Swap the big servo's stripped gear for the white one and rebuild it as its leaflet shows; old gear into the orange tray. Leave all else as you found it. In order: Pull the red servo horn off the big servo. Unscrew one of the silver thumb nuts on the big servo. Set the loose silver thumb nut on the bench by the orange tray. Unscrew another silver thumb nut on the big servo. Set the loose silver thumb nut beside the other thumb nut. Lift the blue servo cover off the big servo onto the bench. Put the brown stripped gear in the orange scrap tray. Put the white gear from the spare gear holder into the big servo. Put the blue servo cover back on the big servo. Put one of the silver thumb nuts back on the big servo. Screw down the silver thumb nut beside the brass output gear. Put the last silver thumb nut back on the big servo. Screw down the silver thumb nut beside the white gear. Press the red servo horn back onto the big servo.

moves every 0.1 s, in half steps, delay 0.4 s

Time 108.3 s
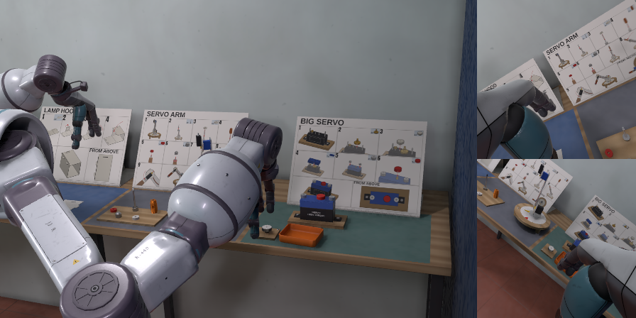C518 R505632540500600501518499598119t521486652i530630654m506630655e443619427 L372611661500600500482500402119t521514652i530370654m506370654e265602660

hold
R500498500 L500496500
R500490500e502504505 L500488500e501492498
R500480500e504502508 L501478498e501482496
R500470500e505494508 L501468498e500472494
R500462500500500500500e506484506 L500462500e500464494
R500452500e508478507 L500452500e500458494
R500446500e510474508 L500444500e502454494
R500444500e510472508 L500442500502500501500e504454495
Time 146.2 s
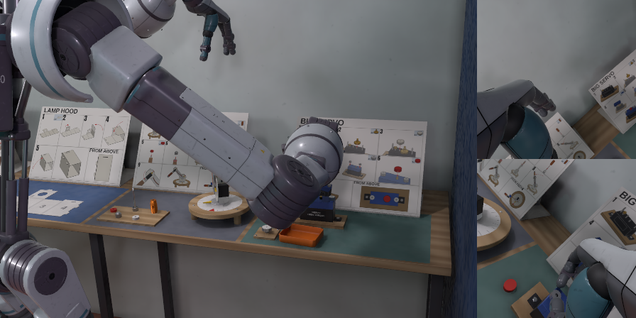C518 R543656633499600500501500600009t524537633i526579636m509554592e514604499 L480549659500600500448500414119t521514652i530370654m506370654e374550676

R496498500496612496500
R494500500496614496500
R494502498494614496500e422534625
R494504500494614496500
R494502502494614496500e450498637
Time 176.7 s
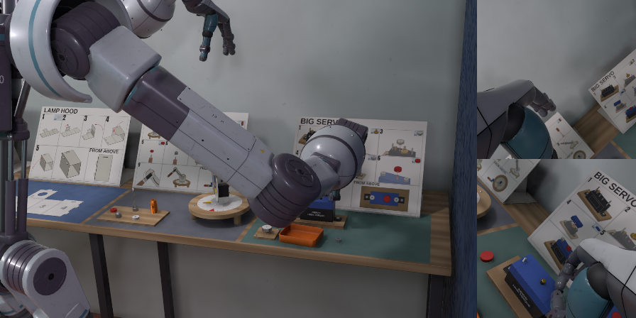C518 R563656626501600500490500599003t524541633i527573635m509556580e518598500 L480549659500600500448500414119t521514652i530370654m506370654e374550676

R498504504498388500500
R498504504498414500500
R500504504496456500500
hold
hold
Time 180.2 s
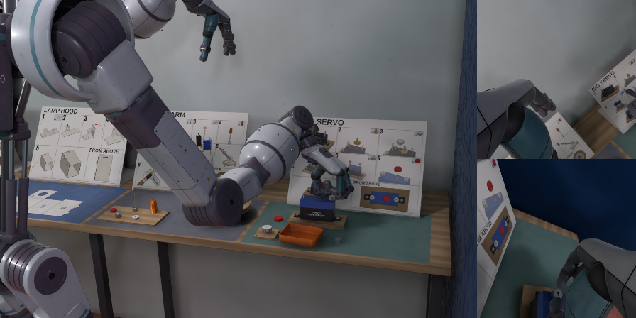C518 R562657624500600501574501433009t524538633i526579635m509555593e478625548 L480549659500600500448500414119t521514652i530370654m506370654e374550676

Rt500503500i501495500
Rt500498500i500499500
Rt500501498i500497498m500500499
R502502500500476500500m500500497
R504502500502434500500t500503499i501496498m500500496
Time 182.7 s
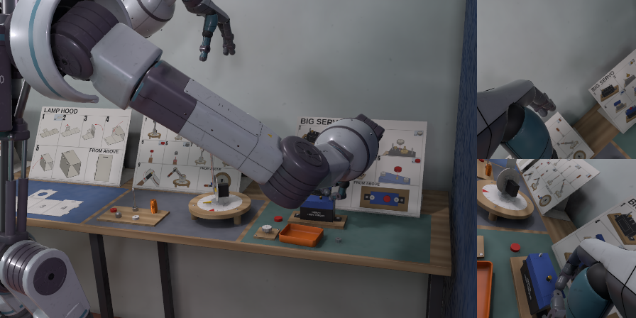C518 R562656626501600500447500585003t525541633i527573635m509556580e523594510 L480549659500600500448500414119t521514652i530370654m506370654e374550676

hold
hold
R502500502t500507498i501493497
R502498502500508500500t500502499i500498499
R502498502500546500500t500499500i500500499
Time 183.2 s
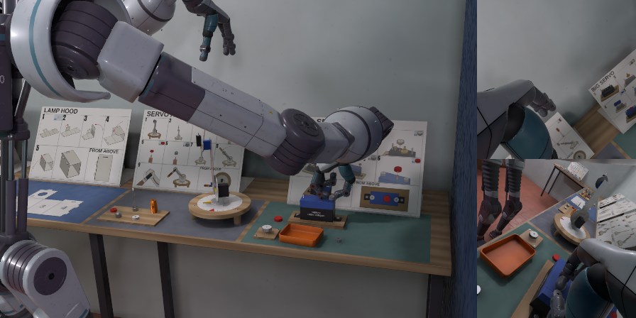C518 R562656626500600501403499523003t525541632i527573635m509556579e524586537 L480549659500600500448500414119t521514652i530370654m506370654e374550676

R504500502500586498500i500501500e501530396
R504500496500606500500t500499500
R504498494502610500500t500498500i499502501
R502500494502606500500t500496500i499505500m500499503
R502500498502600500500t500497500m500499506e471538398
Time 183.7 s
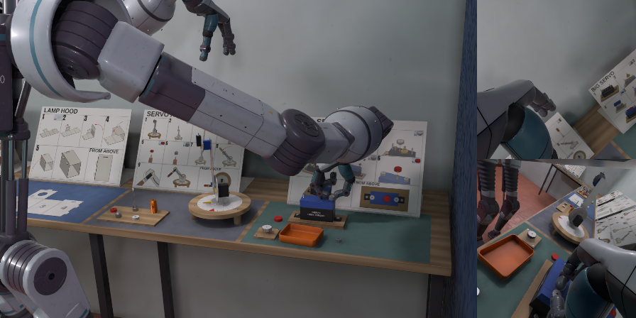C518 R562656626500600500406500534003t525541633i527573635m509556579e524587534 L480549659500600500448500414119t521514652i530370654m506370654e374550676

R500500500504594500500t500499500i500504499m500499506e443568429
R500502498504590500500i500501500m500500507e423588455
R502500496502590498500m500500506e428576469
R504498496500590496500m500500505
R502498496500592496500m500500504
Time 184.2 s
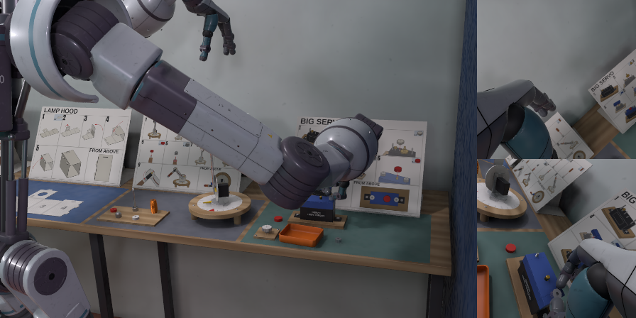C518 R563656625500600498470502595009t525537633i526578635m509555582e521595505 L480549659500600500448500414119t521514652i530370654m506370654e374550676

R498500496500596496500e428566525
R496502498498604498500
R496500500496612498500
R498498500496616496500
R496498500494616496500
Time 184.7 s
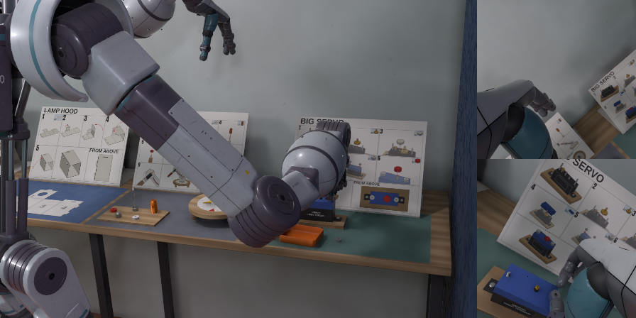C518 R563656625499600500548501588009t525537633i526579635m509555591e505612498 L480549659500600500448500414119t521514652i530370654m506370654e374550676

R494500500494616496500
R494500502494616496500e452502643
R494502502494614498500
R494502504492594498500e489472614
R494500504492552498500
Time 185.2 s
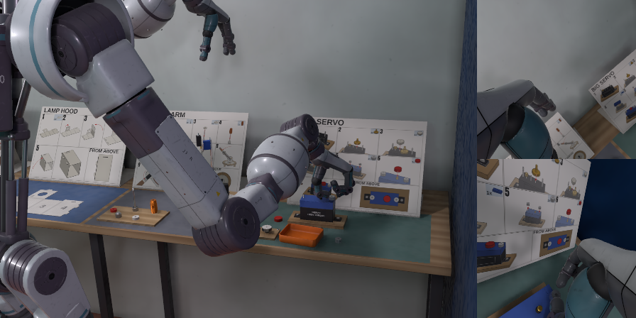C518 R563656624498600502599502510009t525537633i526579635m509555593e485628520 L480549659500600500448500414119t521514652i530370654m506370654e374550676

R500500500494518498500
hold
hold
hold
Rt499501501i500498500
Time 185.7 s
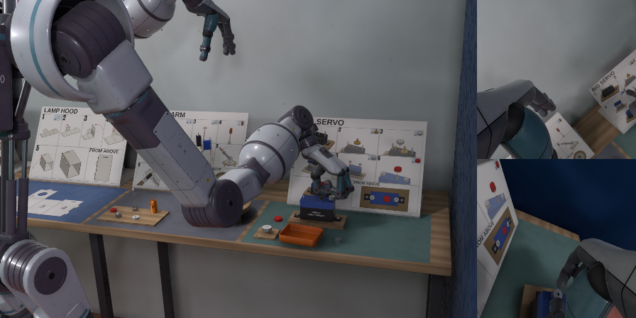C518 R562656624500600501575501434009t525537633i526579635m509555593e477625548 L480549660500600500448500414119t521514652i530370654m506370654e374550676

Rt500504501i501495500
Ri501495500
Rt500504500i501495500
Rt499503500i500495500
Rt500500499i500498499
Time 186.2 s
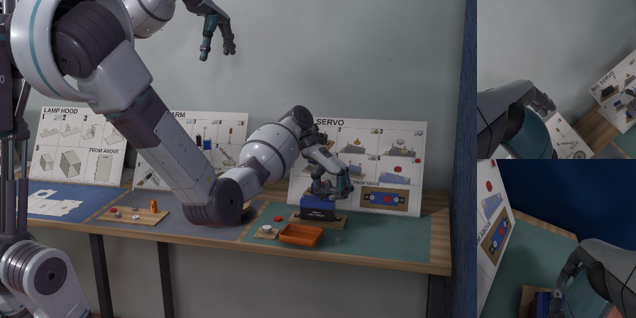C518 R562656624500600500574500433009t524538633i526579635m509555593e477625549 L480549659500600500448500414119t521514652i530370654m506370654e374550676

R500500500500494500500t500502498i500497498m500500498
R502502500500460500500m500500496
R504502498502418500500t501504498i501495498e525520394
R504502496502392502500t501504499m500500497
R504502498502386502500t501505499m500500497
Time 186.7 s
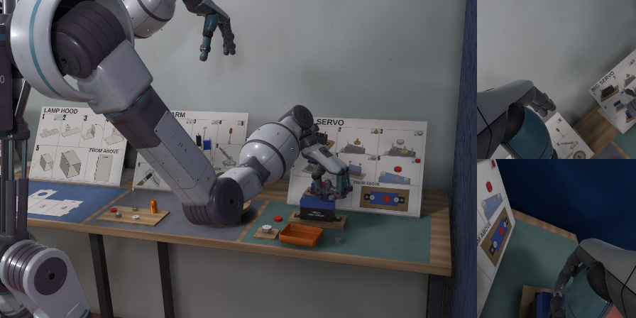C518 R562656624500600500574500433002t524541634i527573636m509555593e478625549 L480549659500600500448500414119t521514652i530370654m506370654e374550676

R506504500504386502500t500506498i501494498m500500497e556484361
R504506500504384502500m500500497
R504506500504384502500
R504506500504386502500t500508497i501493497m500500498
R504506500504394504500
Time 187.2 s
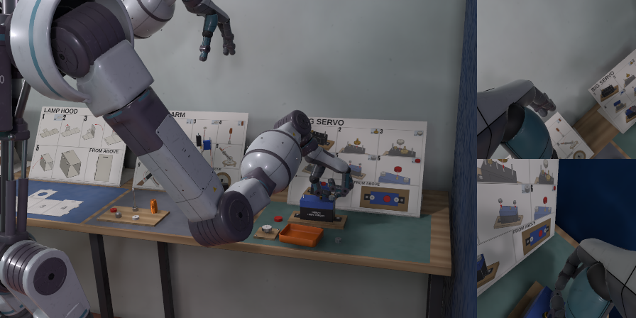C518 R562656624500600499600500495003t525541633i527573635m509555587e484627525 L480549659500600500448500414119t521514652i530370654m506370654e374550676

R504506500504404504500t501509497i502492496m500500497
R504506502504410504500
R502506502504412504500
R502506504502414504500t501510496i501490495m500501498e562432517
R502506502502414504500e562430535
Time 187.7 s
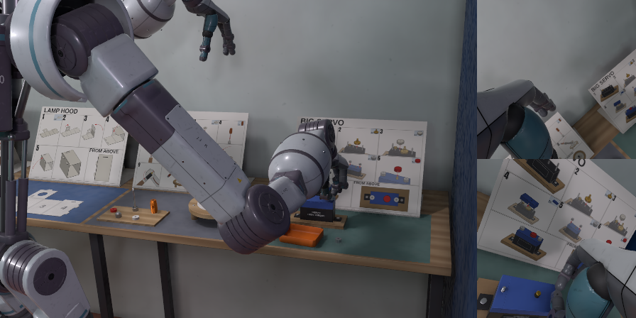C518 R563656625501600498558501581003t524541633i527573636m509555584e503614500 L480549659500600500448500414119t521514652i530370654m506370654e374550676

R502506502502414504500
R502506502502412502500
R500506502500404502500
R500506504500394502500m500500499
R498506504498388502500
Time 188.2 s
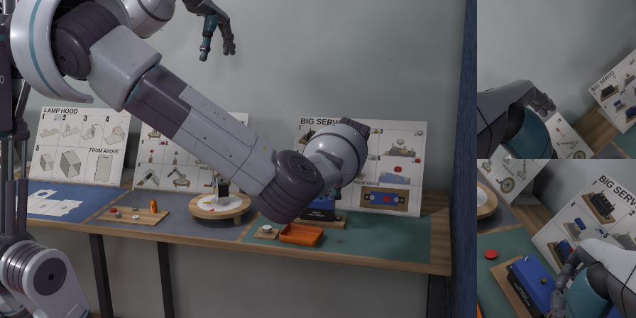C518 R563656626501600500484501599003t525541633i527572635m509556580e520597501 L480549659500600500448500414119t521514652i530370654m506370654e374550676

R498504502498394502500
R500504502498432502500
R500504502498472500500
hold
R502504502
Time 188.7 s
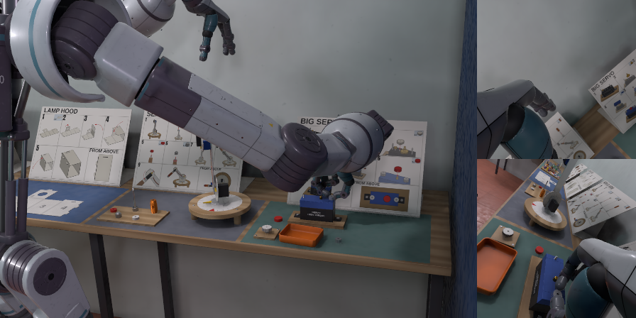C518 R562656626501600501414500550003t525541633i527573635m509556579e524590527 L480549659500600500448500414119t521514652i530370654m506370654e374550676

Rt500508497i502492496
R502502502t500503499i501497499
R502498502498508500500t500499500i499500500
R504500502498546500500i499501500e503510450
R504500500500586500500t500498500
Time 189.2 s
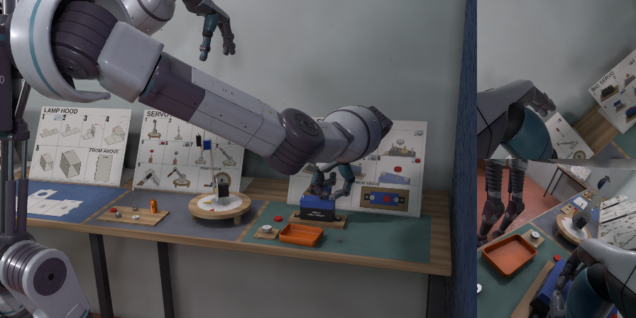C518 R562656626500600501402500522003t525541633i527573635m509556579e524586537 L480549659500600500448500414119t521514652i530370654m506370654e374550676

R504500494500606500500t500498500i500503500m500500501
R504500492502610500500t500496500i500504500
R504498496504608500500i500504500
R502500498504602500500t499499500i499503500m500499506e469542396
R500500500504596500500m500500507e439572429
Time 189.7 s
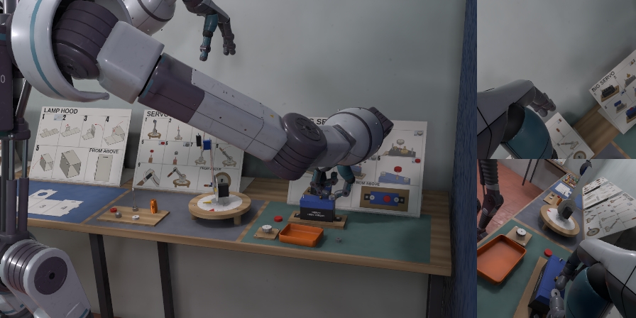C518 R562656627501600499413501550005t525540633i527573636m509556579e525589528 L480549660500600500448500414119t521514652i530370654m506370654e374550676

R500502498502592500500m500500507e421588457
R502500496502592498500m500500507e428574471
R502500494500592496500m500499505
R500500496500592496500m500499504
R498500498500596496500e428566529
